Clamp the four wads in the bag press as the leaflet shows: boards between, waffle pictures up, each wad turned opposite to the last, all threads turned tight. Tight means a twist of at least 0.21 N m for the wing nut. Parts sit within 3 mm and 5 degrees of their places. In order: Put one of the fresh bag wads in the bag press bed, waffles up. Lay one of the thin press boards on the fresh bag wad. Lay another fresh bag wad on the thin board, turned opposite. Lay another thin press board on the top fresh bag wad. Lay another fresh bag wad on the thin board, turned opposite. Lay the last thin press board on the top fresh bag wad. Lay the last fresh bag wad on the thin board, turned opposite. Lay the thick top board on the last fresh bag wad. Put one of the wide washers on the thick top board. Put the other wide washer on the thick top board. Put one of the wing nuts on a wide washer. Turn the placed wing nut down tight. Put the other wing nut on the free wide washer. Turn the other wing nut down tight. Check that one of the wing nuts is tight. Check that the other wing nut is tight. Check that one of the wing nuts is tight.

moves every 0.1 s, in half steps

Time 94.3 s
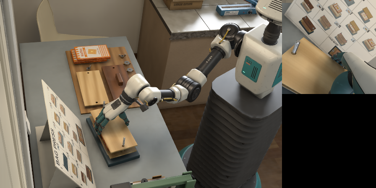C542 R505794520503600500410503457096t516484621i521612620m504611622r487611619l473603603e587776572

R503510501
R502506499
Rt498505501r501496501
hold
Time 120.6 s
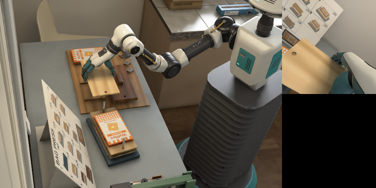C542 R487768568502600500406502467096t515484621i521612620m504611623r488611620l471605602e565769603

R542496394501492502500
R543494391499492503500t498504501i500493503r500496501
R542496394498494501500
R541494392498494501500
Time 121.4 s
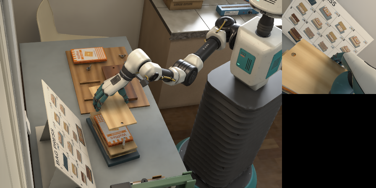C542 R503769526501600500409501458096t515484621i521612621m504611623r487611620l471605602e580759579

R522518449
R515526467500498500500
R509520485500498500500
hold
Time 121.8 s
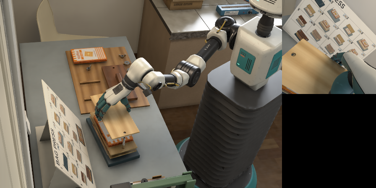C542 R505773520500600500410501457096t515484621i521612621m504611623r487611620l471605602e583758577

hold
hold
hold
R502506499499500498500
R502514499
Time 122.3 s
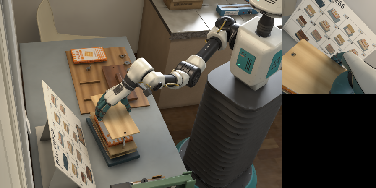C542 R505774520501600500410501457096t515484621i521612621m504611623r487611620l471605602e583758577

R500518500499502498500
R503514501499502498500
R503510501
R504508500
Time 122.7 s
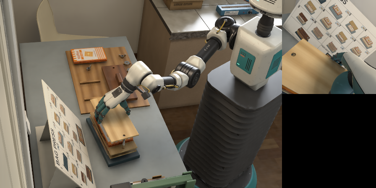C542 R505778520502600499409502458096t515484621i521612621m504611623r487611620l471605602e583760577

R504506500
R504506500
R503506501
R503506501
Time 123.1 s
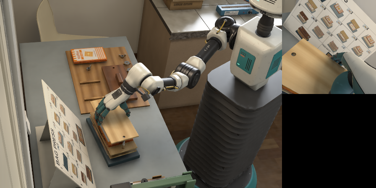C542 R505780520502600499409502458096t515484621i521612621m504611623r487611620l471605602e583761577

hold
hold
hold
R503490501
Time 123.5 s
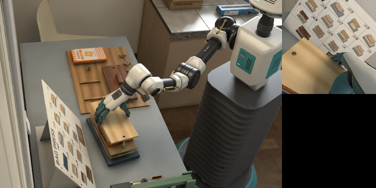C542 R505781520502600499409502458096t515484621i521612621m504611623r487611620l471605602e583761578

R503482501
R503476501
R504478500
R504484500
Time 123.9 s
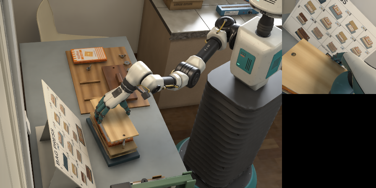C542 R505777520502600499409502458096t515484621i521612621m504611623r487611620l471605602e583760577

hold
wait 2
R503498501
R504500500501500502500
R504504500
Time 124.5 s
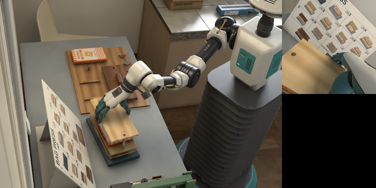C542 R505777520502600500409501458096t515484621i521612621m504611623r487611620l471605602e583759577

R504506500
R503508501
R503508501
R503506501
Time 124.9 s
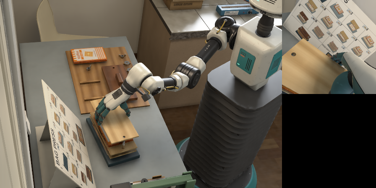C542 R505779519501600500409501458096t515484621i521612621m504611623r487611620l471605602e584761577

R504504502
hold
R503498501
Rt500505501i500492503m501499500
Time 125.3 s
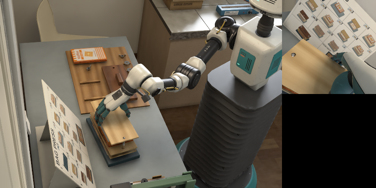C542 R505781520502600500409501458096t515484621i521612621m504611623r487611620l471605602e584762577

hold
hold
R503504501
R503514501
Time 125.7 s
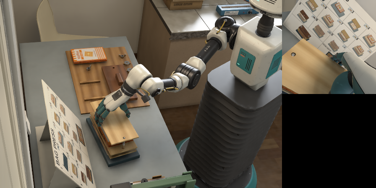C542 R505782520501600500409501458096t515483620i521612621m505611623r488611620l471605602e584762577

R503526501
R503530501
R504528500
R504522500
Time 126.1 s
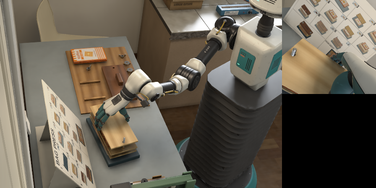C542 R505788520501600500409501458096t515483620i521612621m505611623r488611620l471605602e585765578

R504516500
R503512501
R503508501
R503506501
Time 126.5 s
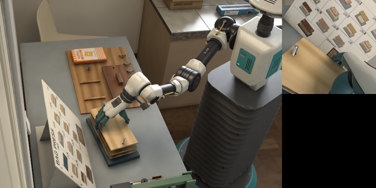C542 R505791519501600500409501458096t515483620i521612621m505611623r488611620l471605602e585767579

Ri499493502
hold
hold
hold
R504494500507500503500
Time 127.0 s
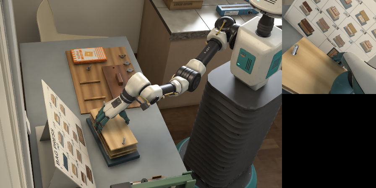C542 R505791519502600500409501458096t515483620i521611621m505611623r488611620l471605602e585767579

R504492500510502505500
R504494500510502505500
R503498501
R503502501501500502500
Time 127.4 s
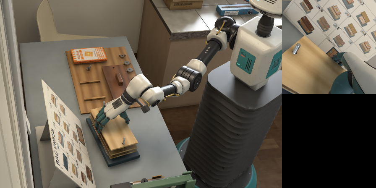C542 R505791520499600506409501458096t515483620i521611621m505611623r488611620l471605602e586765578

R503504501
R503504501
hold
hold
R503502501500500500500t499504501i500495502m499499500r500497501l500499501
